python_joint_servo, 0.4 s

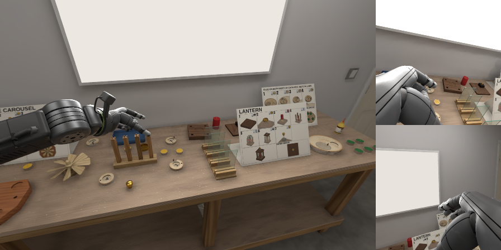R joints 113 59 -57 97 -91 70 -113, 508 -214 675, 37 69 -62, 92 -19 33, 81, tips 13 -10 103, 18 89 104, 3 89 105, -11 90 102, -24 88 86. L joints 27 93 -15 131 59 -48 114, 502 300 399, 52 -63 -58, -77 -64 0, 60, tips 13 11 103, 13 -88 104, 5 -37 62, -9 -34 56, -18 -33 50. Torso joints 870. Base. Head 20 31. Camera 136 32 664, 80 29 -52, 34 -94 0
right.servo_j([1.975, 1.029, -0.989, 1.700, -1.583, 1.230, -1.973])
right.gripper.move(0.081)
right.move_thumb(0.013, -0.010, 0.103)
right.move_index(0.018, 0.089, 0.104)
right.move_middle(0.003, 0.089, 0.105)
right.move_ring(-0.011, 0.090, 0.102)
right.move_little(-0.024, 0.088, 0.086)
left.servo_j([0.477, 1.617, -0.266, 2.281, 1.026, -0.830, 1.993])
left.gripper.move(0.060)
left.move_thumb(0.013, 0.011, 0.103)
left.move_index(0.013, -0.088, 0.104)
left.move_middle(0.005, -0.037, 0.062)
left.move_ring(-0.009, -0.034, 0.056)
left.move_little(-0.018, -0.033, 0.050)
torso.move(0.870)
base.move(0.000, 0.000, 0.000)
head.move(0.349, 0.546)

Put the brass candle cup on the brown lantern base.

right.servo_j([1.974, 1.031, -0.988, 1.699, -1.581, 1.229, -1.975])
left.servo_j([0.478, 1.610, -0.263, 2.282, 1.025, -0.838, 1.991])
left.gripper.move(0.061)
left.move_thumb(0.013, 0.010, 0.103)
left.move_index(0.013, -0.089, 0.104)
left.move_middle(0.006, -0.036, 0.062)
left.move_ring(-0.009, -0.034, 0.055)
base.move(0.038, 0.114, -0.089)
